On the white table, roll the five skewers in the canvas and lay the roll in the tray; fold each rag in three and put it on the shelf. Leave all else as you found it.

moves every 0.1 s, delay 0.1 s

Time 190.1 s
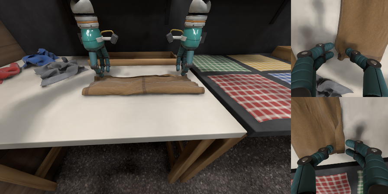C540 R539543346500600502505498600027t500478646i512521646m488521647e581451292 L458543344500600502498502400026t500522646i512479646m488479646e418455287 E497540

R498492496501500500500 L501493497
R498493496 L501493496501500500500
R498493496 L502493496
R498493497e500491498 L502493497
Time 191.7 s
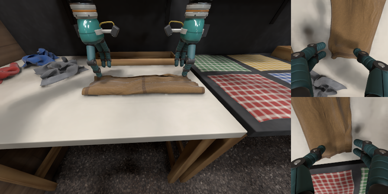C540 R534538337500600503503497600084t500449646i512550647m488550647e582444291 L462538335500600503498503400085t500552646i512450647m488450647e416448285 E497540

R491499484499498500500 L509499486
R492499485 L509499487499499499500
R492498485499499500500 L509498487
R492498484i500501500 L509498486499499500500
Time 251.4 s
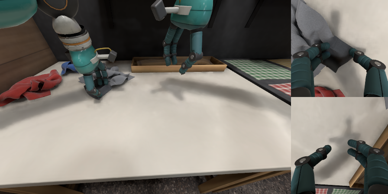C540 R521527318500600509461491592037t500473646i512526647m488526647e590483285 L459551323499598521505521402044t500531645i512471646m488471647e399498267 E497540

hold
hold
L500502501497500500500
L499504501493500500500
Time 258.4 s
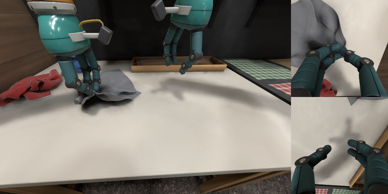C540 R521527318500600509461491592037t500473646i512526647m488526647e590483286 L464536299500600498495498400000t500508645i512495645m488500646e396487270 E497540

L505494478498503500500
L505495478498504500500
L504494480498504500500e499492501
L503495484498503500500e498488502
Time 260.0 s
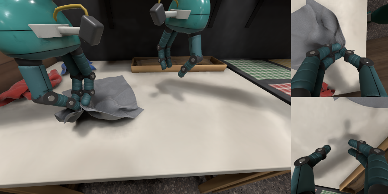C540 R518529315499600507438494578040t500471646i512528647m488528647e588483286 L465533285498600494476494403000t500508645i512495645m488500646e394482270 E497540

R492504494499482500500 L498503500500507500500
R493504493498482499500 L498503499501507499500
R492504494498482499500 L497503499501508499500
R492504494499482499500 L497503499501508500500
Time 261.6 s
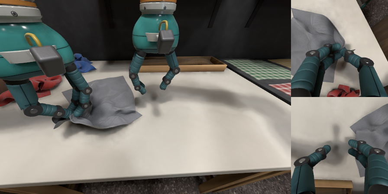C540 R503537304499600500402499478040t500471646i512528647m488528647e576485289 L461539284498600498434498425000t500508645i512495645m488500646e389483266 E497540

R490506494500482500500 L497503499500508499500
R490505494500482500500 L497503499500509499500
R490505494500482500500 L497504499500509500500
R490506494500482501500 L497504499501508500500
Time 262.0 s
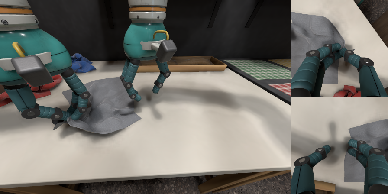C540 R498540301499600500412499452040t500471646i512528647m488528647e572485290 L459541283499600499425499434000t500508645i512495645m488500646e387483265 E497540

R490506494499483501500 L497503499501508500500
R490506493499482500500 L497503498500509499500
R490505494500483500500 L497504498500508499500
R492504495500487500500 L497503499500506500500
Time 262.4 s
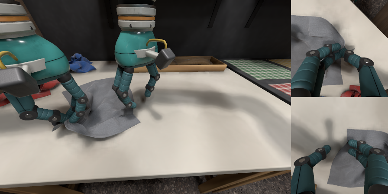C540 R494543299499600498429498430040t500471646i512528647m488528647e568486290 L458542283500600500417500444000t500508645i512495645m488500646e385483263 E497540

R495503497500491500500 L498502500500504500500
hold
R500500500 L500500500
hold
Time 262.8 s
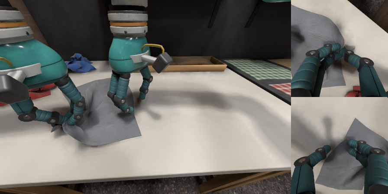C540 R492544298499600498437498423040t500471646i512528647m488528647e567486290 L457543283500600500414500448000t500508645i512495645m488500646e385483263 E497540

hold
R499501498500502501500 L500500500501501500500
R498501495500505501500 L500500500501502500500
R498502492500509500500e498500500 L499500501500502500500
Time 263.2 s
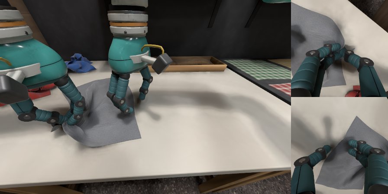C540 R491544297498600498434498425040t500471646i512528647m488528647e567487290 L457543283500600501414500450000t500508645i512495645m488500646e385483263 E497540

R496503489500512500500 L498500502500503500500
R495503488500513500500 L497499502500503500500
R496503488500514500500 L498500501500503500500
R496503488500514500500 L498500501500503500500
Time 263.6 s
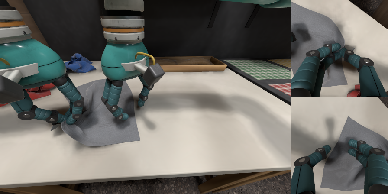C540 R489545291498600499419498442040t500471646i512528647m488528647e566488290 L456543283500600500411500454000t500508645i512495645m488500646e384482262 E497540

R496503488500514500500 L498500501500503500500
R496503488500513500500 L498499502500503500500
R496503488500513500500 L498499502500503500500
R496503488500513500500 L498500501500503500500
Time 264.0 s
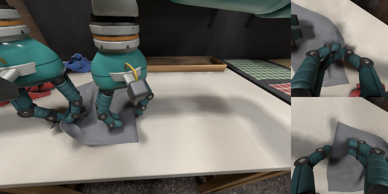C540 R488546286498600499410498457040t500471646i512528647m488528647e564492289 L456543284500600500410500457000t500508645i512495645m488500646e384481262 E497540

R496503488500513500500 L498500501500503500500
R496505489499512500500 L498500501500503500500
R496507491499509500500 L499500501500502500500
R497507494
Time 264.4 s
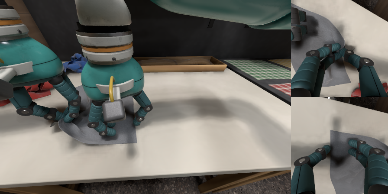C540 R486549281498600499404498474040t500471646i512528647m488528647e562495288 L455543285500600500408500461000t500508645i512495645m488500646e383481261 E497540

R498505497
R499503498500500500500
hold
hold
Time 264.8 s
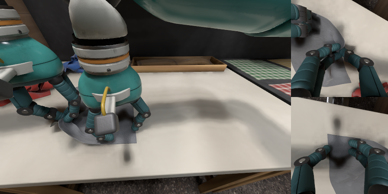C540 R486550280498600499403498474040t500471646i512528647m488528647e562496287 L455543285500600500408500461000t500508645i512495645m488500646e383481261 E497540

hold
R499501500500503500500
R498501499500506500500
R496501498500511500500
R494502498500514500500
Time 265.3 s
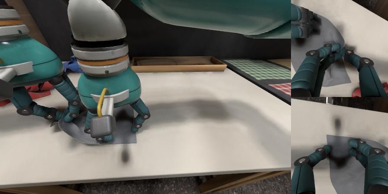C540 R485550280498600499401498484040t500471646i512528647m488528647e561497287 L455543285500600500408500461000t500508645i512495645m488500646e383481261 E497540

R495504499500510500500
R497506500500505500500
R499505500
R500504499
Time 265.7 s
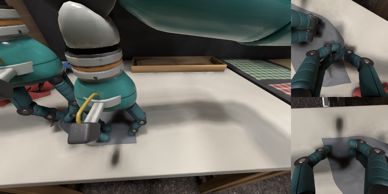C540 R483552280498600499400498494039t500471646i512527647m488528647e559499286 L455543285500600500408500461000t500508645i512495645m488500646e383481261 E497540

hold
R500503500500500500500
hold
Ri500501500
Rt500504500i500496500m500496500
Rt500505500i500495500m500495500
Rm500495500
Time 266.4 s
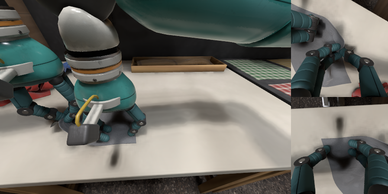C540 R483552280498600500400498494036t500472646i512525647m488525647e559499286 L455543285500600500408500461000t500508645i512495645m488500646e383481261 E497540

Rt500505500i500495500m500495500
Rt500505500i500495500m500495500
Rt500505500i500495500m500495500
Rt500505500i500495500m500495500
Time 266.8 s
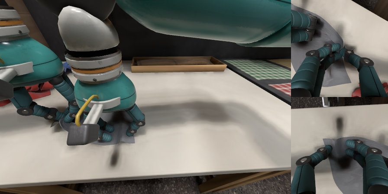C540 R483552280498600500400498494026t500476646i512520647m488519647e559499286 L455543285500600500408500461000t500508645i512495645m488500646e383481261 E497540

Rt500505500i500495500m500495500
Rt500506500i500495500m500495500
Rt500506500i500495500m500495500
Rt500506500i500495500m500494500
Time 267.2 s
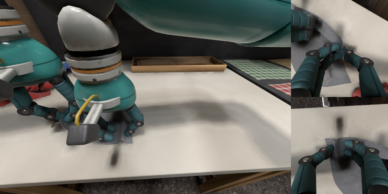C540 R483552280498600500400498494018t500481646i512516647m488515647e559499286 L455543285500600500408500461000t500507645i512495645m488500646e383481261 E497540

Rt500506500i500495500m500494500
Rt500506500i500494500m500494500
Rt500506500i500494500m500494500
Rt500506500i500494500m500494500
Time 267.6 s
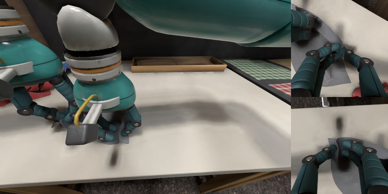C540 R483552280497600500400497494007t500487646i512512647m488510647e559499286 L455543285500600500408500461000t500507645i512495645m488500646e383481261 E497540

Rt500506499i500497499m500494499
Rt500506499i500499499m500493499
Rt500506499m500493499
Rt500506500m500498500
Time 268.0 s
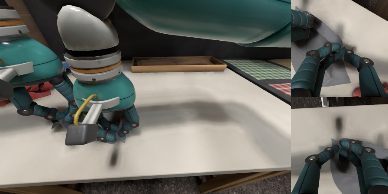C540 R483552280497600500400497494000t500492646i512511646m488506648e559499286 L455543285500600500408500461000t500507645i512495645m488500646e383481261 E497540

R502504500m500499499
Rt500505498i500497499m500494498
Rt500514492i500489496m500485494
Rt500522486i500482492m500478490
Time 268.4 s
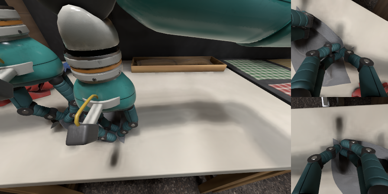C540 R483552280497600500400497494000t500494646i512509646m488507647e559499286 L455543285500600500408500461000t500507645i512495645m488500646e383481261 E497540

Rt500525484i500482491m500476488
Ri500484492
hold
Rt500523485
hold
R501504500
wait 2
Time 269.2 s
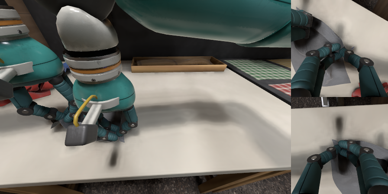C540 R482552280497600500400497494000t500496645i512506645m488506647e559499286 L455543285500600500408500461000t500507645i512495645m488500646e383481261 E497540

hold
R501504500
hold
hold
R500504500
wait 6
R502498500 L500497500500502500500
